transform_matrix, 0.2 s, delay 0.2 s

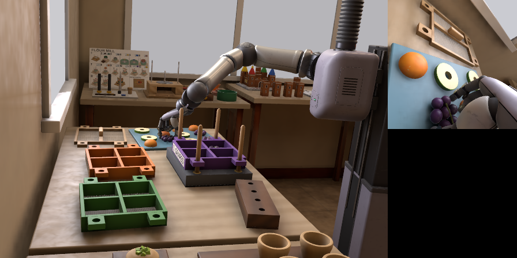R 601 -62 23, 0 0 -100, 90 -43 0, 31, tips 13 9 105, 12 69 106, 5 36 62, -8 34 55. Base. Camera 475 1317 420, 3 -97 -25, -100 -4 7
matrix: 0.432 0.902 -0.003 0.601 0.902 -0.432 0.000 -0.062 -0.001 -0.002 -1.000 0.023; gripper: 0.031; thumb: 0.013 0.009 0.105; index: 0.012 0.069 0.106; middle: 0.005 0.036 0.062; ring: -0.008 0.034 0.055
base: 0.000 0.000 0.000

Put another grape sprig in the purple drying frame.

matrix: 0.432 0.902 -0.002 0.601 0.902 -0.432 0.000 -0.062 -0.001 -0.002 -1.000 0.023; gripper: 0.012; thumb: 0.013 0.014 0.105; index: 0.013 0.062 0.105; middle: 0.005 0.036 0.061
